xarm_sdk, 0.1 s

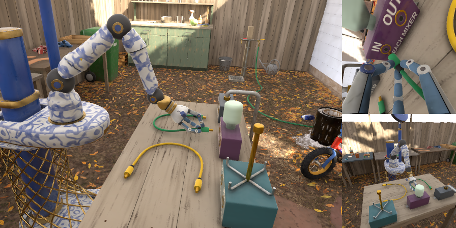R 652 111 56, 83 3 -56, -56 -1 -83, 15, tips 0 -20 146, 13 4 148, -13 5 148. Base. Camera 688 -895 607, -15 89 -44, 98 18 3
arm.set_servo_cartesian([651.8, 111.1, 56.2, -124.0, 0.3, -88.5])
arm.set_gripper_position(91)
arm.move_thumb(0.0, -19.5, 146.1)
arm.move_index(12.7, 4.3, 147.6)
arm.move_middle(-13.0, 4.9, 148.0)
base.move(0.0, 0.0, 0.0)

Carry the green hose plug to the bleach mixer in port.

arm.set_servo_cartesian([653.9, 112.1, 55.9, -124.0, 0.4, -88.6])
arm.set_gripper_position(3)
arm.move_thumb(0.0, -15.3, 144.4)
arm.move_index(-5.0, 0.5, 139.0)
arm.move_middle(5.0, -0.2, 139.1)
base.move(0.0, 0.1, 0.0)
